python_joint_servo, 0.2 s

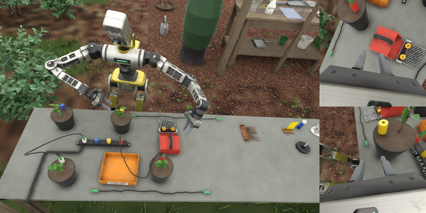R joints 72 56 -88 123 100 -41 -44, 351 -46 128, 1 75 -66, 99 10 12, 46. L joints 63 66 -39 63 90 -89 -80, 521 494 205, 37 -32 -87, -90 -35 -25, 36. Torso joints 419. Base. Camera 1275 323 1295, -65 -1 -76, -12 99 9
right.servo_j([1.253, 0.986, -1.532, 2.152, 1.746, -0.715, -0.771])
right.gripper.move(0.046)
left.servo_j([1.106, 1.146, -0.681, 1.097, 1.573, -1.551, -1.391])
left.gripper.move(0.036)
torso.move(0.419)
base.move(0.000, 0.000, 0.000)

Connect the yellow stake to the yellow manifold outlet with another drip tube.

right.servo_j([1.283, 1.046, -1.602, 2.265, 1.476, -0.753, -0.591])
left.servo_j([1.144, 1.134, -0.718, 1.069, 1.500, -1.598, -1.465])
